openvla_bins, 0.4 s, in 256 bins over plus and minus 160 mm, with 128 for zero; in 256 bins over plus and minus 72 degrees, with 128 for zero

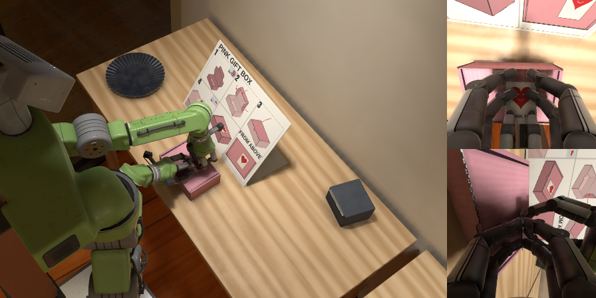R -116 59 1713, 65 -12 75, 46 -73 -51, 0, tips 19 -3 144, 18 6 146, -18 5 145, -18 -4 144. L -70 34 1739, 3 50 86, 60 68 -42, 13, tips 19 14 147, 18 -14 147, -18 -14 147, -18 14 146. Base. Camera 1547, 5 -56 -83

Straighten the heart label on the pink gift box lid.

128 128 128 128 128 128 0 128 128 128 128 128 128 128 128 128 128 128 128 127 135 136 128 128 128 26 128 128 128 128 128 128 128 128 128 128 128 128 128 128 128
